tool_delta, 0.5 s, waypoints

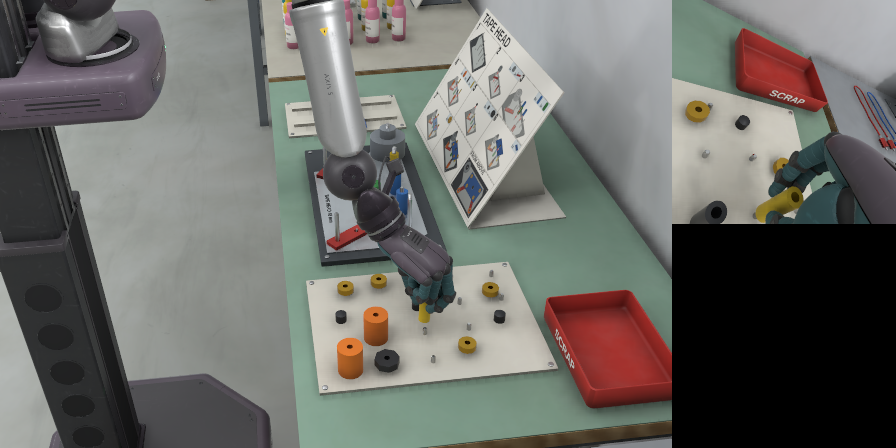R 109 781 906, 0 100 -1, 90 0 -44, 10, tips 15 35 124, 23 59 125, 6 59 124, -10 40 61, -21 40 55. Base. Camera 845, -2 57 82, 100 3 0

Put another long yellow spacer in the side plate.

R589454435501501477490t501508498i499495499m500496498r500501496l500501497 B500500500
